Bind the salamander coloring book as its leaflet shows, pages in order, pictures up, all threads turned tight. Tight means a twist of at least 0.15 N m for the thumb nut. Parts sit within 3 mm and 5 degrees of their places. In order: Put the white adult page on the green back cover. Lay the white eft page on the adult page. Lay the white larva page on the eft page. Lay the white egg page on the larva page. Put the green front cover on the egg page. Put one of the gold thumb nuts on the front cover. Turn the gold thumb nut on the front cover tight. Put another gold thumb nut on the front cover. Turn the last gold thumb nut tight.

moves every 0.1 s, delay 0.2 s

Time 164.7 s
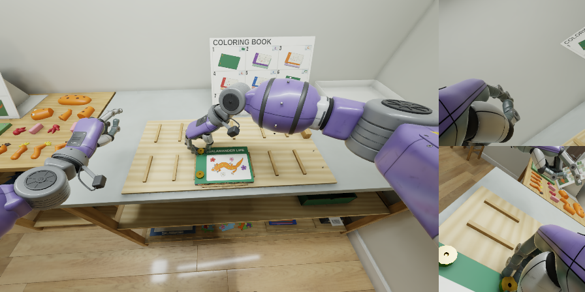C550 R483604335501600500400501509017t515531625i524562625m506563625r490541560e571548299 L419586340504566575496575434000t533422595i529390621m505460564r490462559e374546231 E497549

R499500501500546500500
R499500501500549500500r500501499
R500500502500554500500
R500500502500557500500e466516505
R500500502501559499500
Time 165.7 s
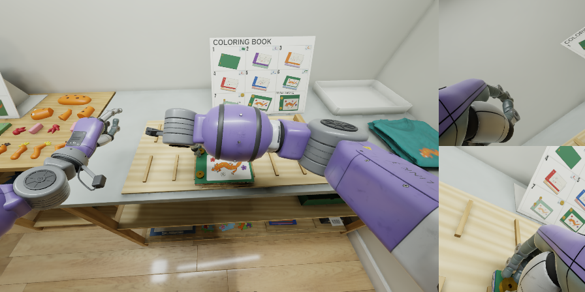C550 R483604335498600500539501592017t514531625i524561625m507563625r490542556e551559299 L419586340504566575496575434000t533422595i529390621m505460564r490462559e375546231 E497549

hold
R501500501499499499500t503512497i499497499m499495498r500501499
R501500501499496499500t501504499i500499500m500498500r500501500
R501500501500491500500t500499500i500501500m500501500r500499500
R501500501500483500500t500499500i500501500r500499501
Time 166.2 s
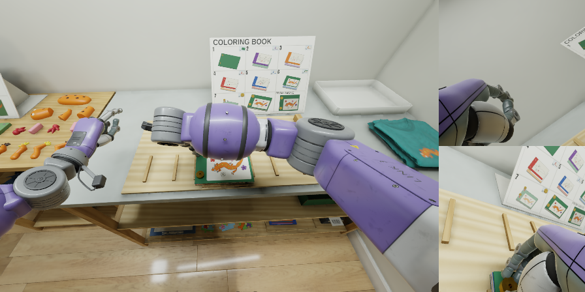C550 R483604335499600500549500587017t515530625i524561625m506563625r490543556e545558299 L419586340504566575496575434000t533422595i529390621m505460564r490462559e375546231 E497549

R501500500499467499500t500499500i500502500m500503500
R501500500499452499500t500499500i500503500m500503500e544486501
R501501500500443500500t499497499i500504500m500504500
R501500500500440500500m500501500
R501500499500441500500e539483495
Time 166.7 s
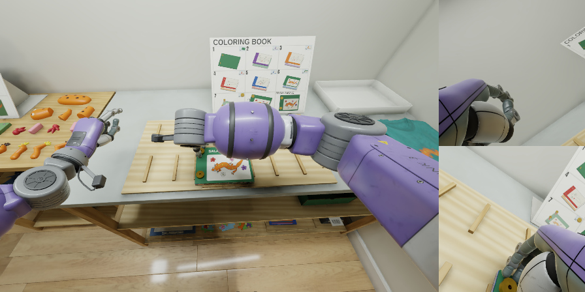C550 R483604335500600500498500600023t515527625i524564625m506566625r490542557e557555300 L419586340504566575496575434000t533422595i529390621m505460564r490462559e375546231 E497549

R501500499499442500500r500499504
R501500500499448501500t500501500i500501500r500499505e516475501
R500500501499455501500r500498506
R500499502500459501500t501502500r500499505
R500500501500459501500r500499504
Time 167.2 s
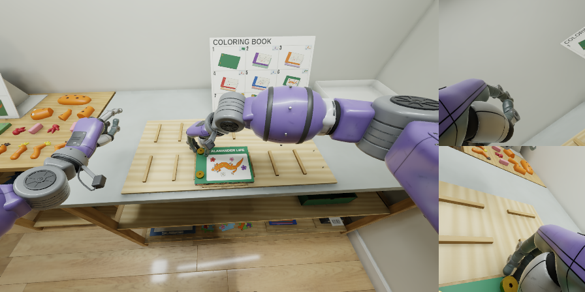C550 R483604334501600500417501555027t514525624i524567625m506567625r490541561e574546298 L419586340504566575496575434000t533422595i529390621m505460564r490462559e374546231 E497549

R500499501500458501500
R500500500499456501500
R499500500500451501500
R500500500500446500500
R500500500500442500500
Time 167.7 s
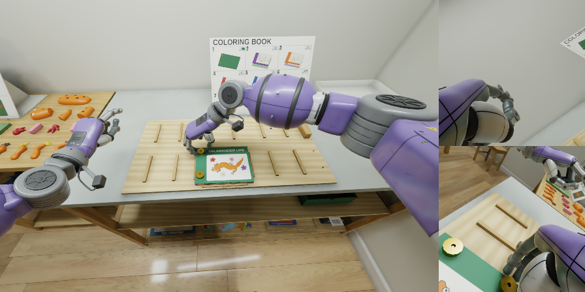C550 R483604335500600500401500484026t515526624i524567625m506567625r490540565e568546300 L419586340504566575496575434000t533422595i529390621m505460564r490462559e374546231 E497549

R499500499500446500500
R499500499500466500500
hold
hold
hold
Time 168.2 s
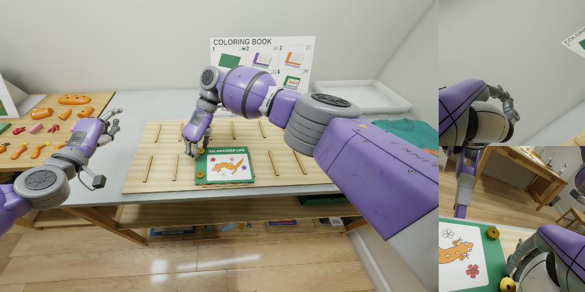C550 R483604334498600499442498419026t515526624i524567625m506567625r490540565e542547302 L419586340504566575496575434000t533422595i529390621m505460564r490462559e375546231 E497549

hold
hold
hold
R500500501
hold
hold
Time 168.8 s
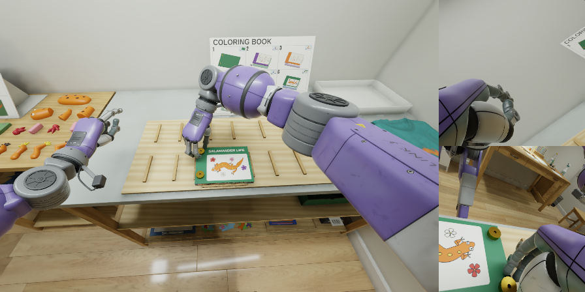C550 R483604334499600499442499419026t515526624i524567625m506567625r490540565e541547302 L419586340504566575496575434000t533422595i529390621m505460564r490462559e375546231 E497549

hold
R501500499t500505500i500495500m500495500
hold
R500501499500502500500t500505500m500495500
R500501500500503500500t500499500i500495500m500500499
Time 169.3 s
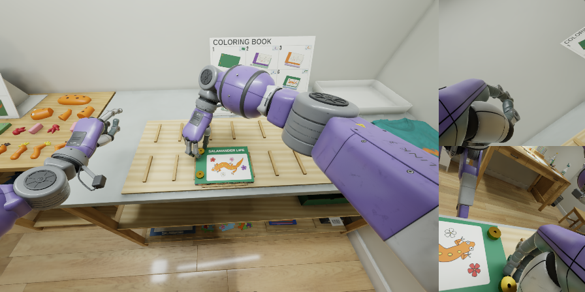C550 R483604334499600499442499419021t515528624i524565625m506564625r490540565e541547302 L419586340504566575496575434000t533422595i529390621m505460564r490462559e375546231 E497549

R500500500500504500500i500495500
R500500500500505500500t500502500i499499500m500499500
R500500500500510500500t500508498i499499499m500496499
R500500501500518500500t501511498i499498499m500495499r500500498e524501500
R500501501500534500500t501509498r500500497
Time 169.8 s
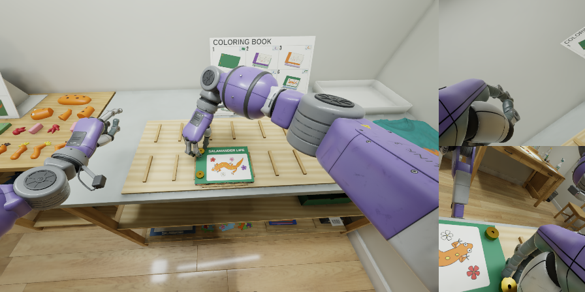C550 R483604334499600500436499423019t515528625i524561626m507564625r490540565e544548303 L419586340504566575496575434000t533422595i529390621m505460564r490462559e375546231 E497549

R500500501500548500500t501509498i499496499
R501500500500552500500t501509497i499495498m499495498r500500497e553498492
R501500500500550501500t501510497m499494498r500500497
R501500501500547501500t501511497i499494498m499493498
R500500500500545501500t501512497i498493498r500500497
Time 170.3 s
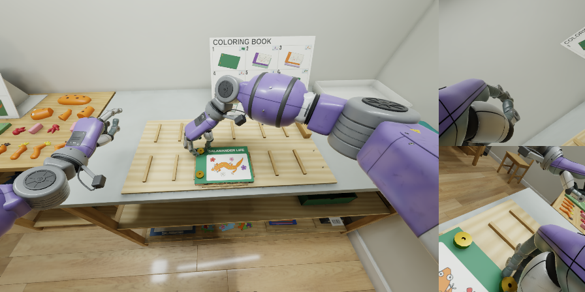C550 R483604335501600500404501473017t515531624i524562626m506563625r490540562e563548301 L419586340504566575496575434000t533422595i529390621m505460564r490462559e374546231 E497549

R500500500500542500500
R500500500500542500500m500494497r500501498e507501497
R500500500500544500500r500501498
R500500501500546501500
R500500501500551501500
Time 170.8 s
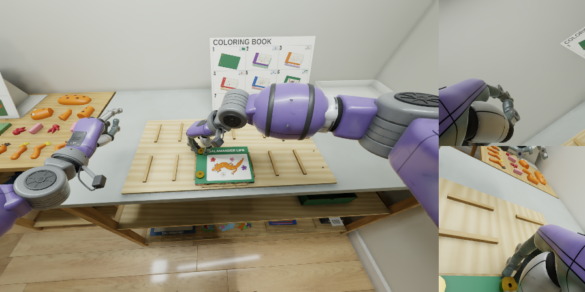C550 R484605334500600500416500555016t514531624i524562625m505562625r490540558e574545298 L419586340504566575496575434000t533422595i529390621m505460564r490462559e375546231 E497549

R500500501500555500500r500501499e469514506
R500500501500558499500
R500499501500560499500
R500499500500559499500t502513496r499502499e446514502
R500500500500551499500
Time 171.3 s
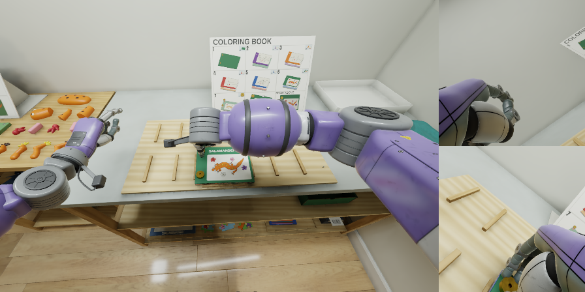C550 R483604334499600499494501600016t514530624i524561625m505562625r490542556e564552299 L419586340504566575496575434000t533422595i529390621m505460564r490462559e375546231 E497549

R500500500500530499500
R501500499500512499500
hold
hold
R500500500499499499500t501508498i499496499m500496499
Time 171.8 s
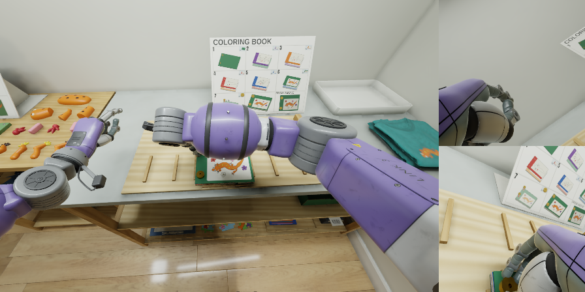C550 R483604334499600500550500587016t515530624i524561625m505562625r489544555e546557299 L419586340504566575496575434000t533422595i529390621m505460564r490462559e375546231 E497549

R500499500499496499500t500502500i500499500m500499500
R500499500500491500500t500499500i500501500m500501500
R500500500500483500500t500499500i500501500m500501500
R500500500500467500500t500498500i500502500m500502500e531489502
R500500500500452500500t499498500i500503500m500503500
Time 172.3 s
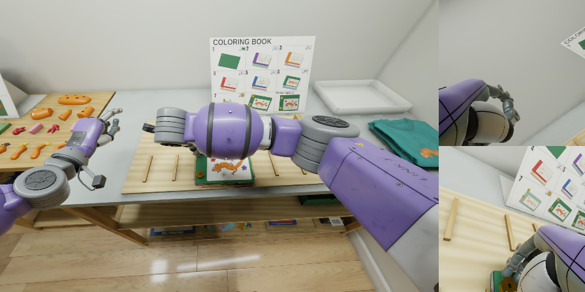C550 R483604334499600500542500591019t515529625i524563626m505563625r489544555e547557300 L419586340504566575496575434000t533422595i529390621m505460564r490462559e375546231 E497549

R501500500500443500500t499497500
R501500500500440501500t499498499e548484495
R500500500500441501500t500499500i500502500r500499503
R500500499499443501500t501501500r501497506
R500500500499450501500m501501500r501497507e516477500
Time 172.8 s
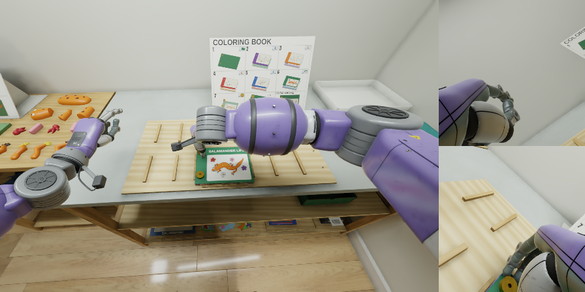C550 R483605335501600500467500595025t514526625i524566626m505566625r489544555e566551299 L419586340504566575496575434000t533422595i529390621m505460564r490462559e374546231 E497549

R500499501500455501500r500498506
R500499502500459501500r500500504
R500500501499459501500r500500503
R499499501499460501500
R499500500500458501500e478523502
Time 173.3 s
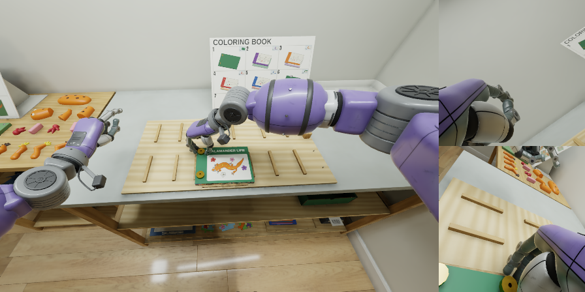C550 R484605335501600500404501529026t515527625i524567626m506567625r490540564e574542299 L419586340504566575496575434000t533422595i529390621m505460564r490462559e375546231 E497549

R499500500500451501500r500500501
R500501499500445500500
R500499500501441500500
R499500499500446500500
R499499499500467500500
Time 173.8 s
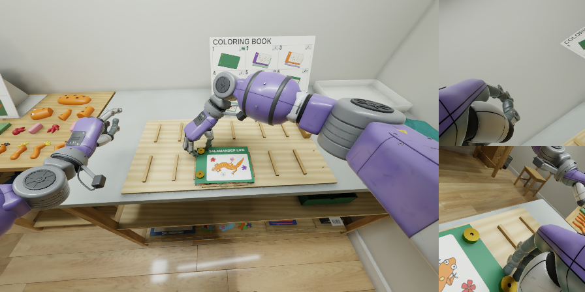C550 R483604335499600500410499457026t515527625i524567626m506567625r490540566e559549301 L419586340504566575496575434000t533422595i529390621m505460564r490462559e374546231 E497549

R500499500500487499500
R502500501
hold
hold
Rt500501500i500499500m500499500
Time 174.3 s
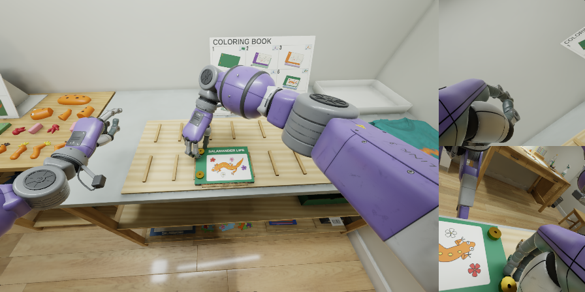C550 R483604334499600499442498418026t515526625i524567626m506567625r490540566e541547302 L419586340504566575496575434000t533422595i529390621m505460564r490462559e374546231 E497549

Rt500506500i500494500m500495500
R500500500501501500500
R500500500501502500500t500505500i500494500m500495500
R500500500500503500500t500500499i500499500
R500500501500504500500t500506498i499496499m500498499
R500500501500505500500t501512497i499494498m500496498r500500497
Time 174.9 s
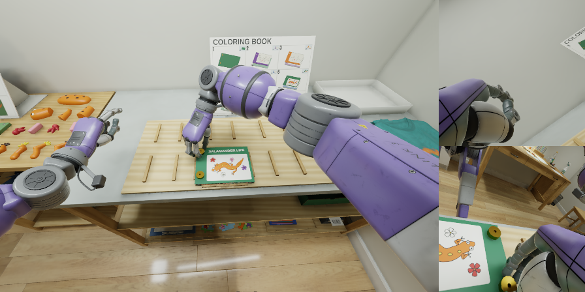C550 R483604334499600500441500419019t515529625i524563626m506564626r490540566e542548302 L419586340504566575496575434000t533422595i529390621m505460564r490462559e375546231 E497549

R500500500500510500500t501516496i498492497m500495497
R500500500500518500500r500500497
R500500500500534500500m499494498r500500497e542503497
R500500500500548500500t503512497i499493498m499495499
R500499500500553500500t503511497m500496499r500500497
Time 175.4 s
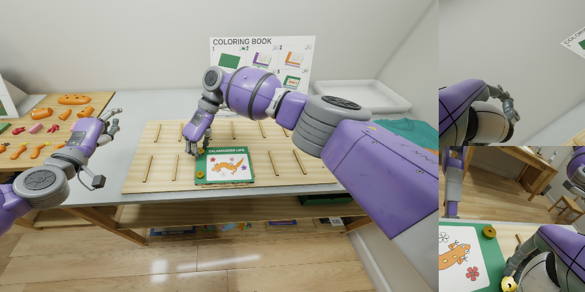C550 R483604334500600500429500430017t514531624i524562626m507562625r490540563e548549302 L419586340504566575496575434000t533422595i529390621m505460564r490462559e375546231 E497549

R500500500500553501500t503512497i499492498m500495498r500500497
R500500500500549501500t502514496e534490493
R500500500500545501500r500501497e524493494
R500500500499543501500
R500500500499543501500i498491497
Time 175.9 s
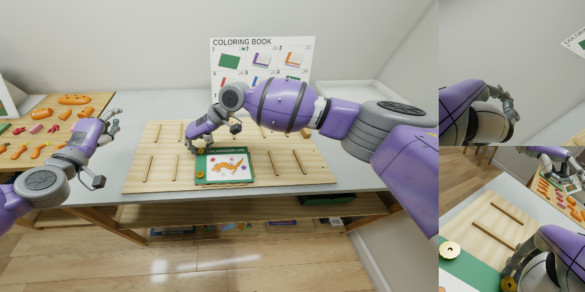C550 R483604335501600500400501508017t515531625i524563626m506562625r490540559e571548299 L419586340504566575496575434000t533422595i529390621m505460564r490462559e375546231 E497549

R500500500500545500500r500501499
R499500500500548500500
R499500501500553500500
R500500501500555500500e467515505
R500499501500558500500
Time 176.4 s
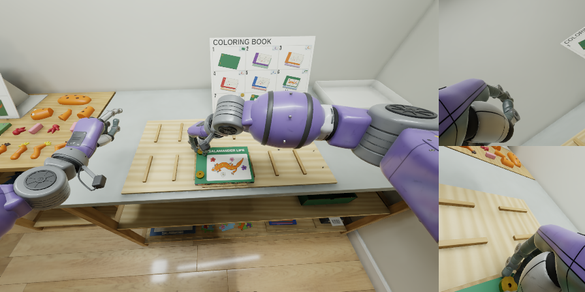C550 R483604334500600499435501576016t514531624i524562626m506562625r490542556e573550297 L419586340504566575496575434000t533422595i529390621m505460564r490462559e375546231 E497549

R500499501500559499500e450512505
R500500501500559499500
R500499500500548498500t504514496r500501500e453504501
R500499500500527498500
hold
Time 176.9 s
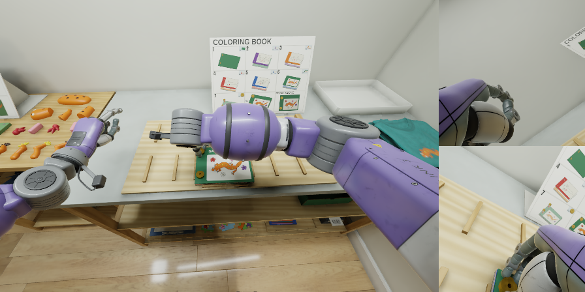C550 R483604335498600499528501596017t514530625i524562625m506562625r490542556e552558299 L419586340504566575496575434000t533422595i529390621m505460564r490462559e375546231 E497549

hold
hold
hold
R500500500500499500500t502512497i499494499m500497499
R500500500500496500500t501505499i499498499m500499499
R500500500500491500500t500499500i500501500m500501500
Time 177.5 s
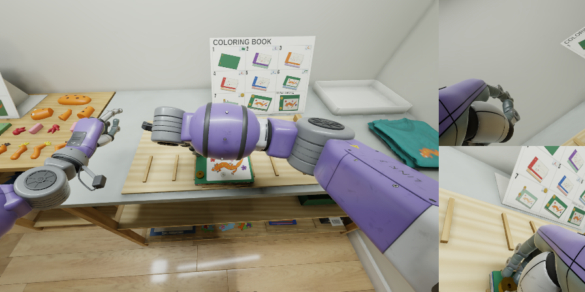C550 R483604335500600500550500587017t515530625i524562625m506562625r490543556e545558299 L419586340504566575496575434000t533422595i529390621m505460564r490462559e375546231 E497549

R500499500500483500500m500501500
R500500501500467500500t500498500i500501500m500502500e532491502
R500500500500452500500t500498500i500502500m500502500
R501500500500443500500t500496500i500504500m500503500e551484498
R501500499500442501500m500502500
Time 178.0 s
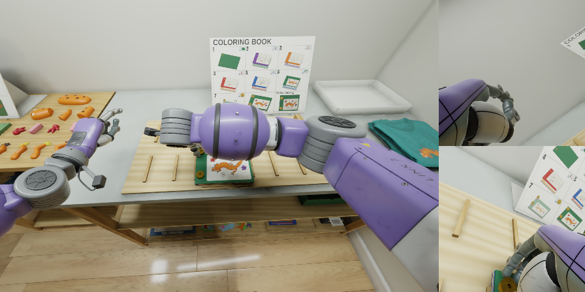C550 R483604335500600500533500594020t515529625i524563626m506563625r490543556e552556300 L419586340504566575496575434000t533422595i529390621m505460564r490462559e375546231 E497549

R501500500499442501500r500500501
R500500499499443501500t500501500m500501500r500498505e528479497
R500499500500448501500r500497507e516475501
R500499501500456501500r500498507
R501500501500459501500r500499505
